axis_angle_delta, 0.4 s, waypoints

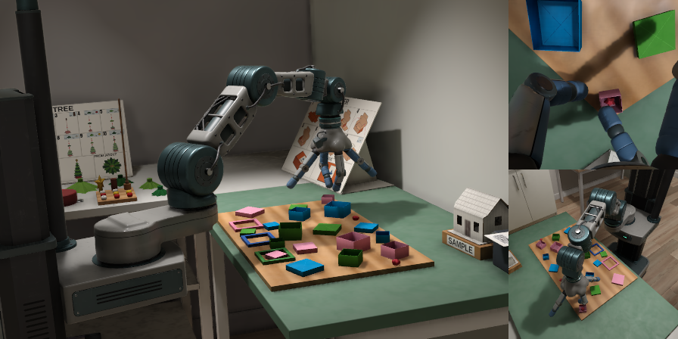R 699 166 76, 1 0 -100, 16 99 0, 24, tips 0 -21 157, 124 0 138, 0 22 157, -124 0 138. Base. Camera -341 -1416 535, 44 87 -21, 89 -46 -6

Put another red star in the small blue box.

position: -1.3 -5.6 0.0; rotation: 0.00 0.00 -1.00 25.6; gripper: 2.4; thumb: 0.0 0.0 0.0; index: 0.0 0.0 0.0; middle: 0.0 0.0 0.0; ring: 0.0 0.0 0.0
base: 0.0 0.0 0.0
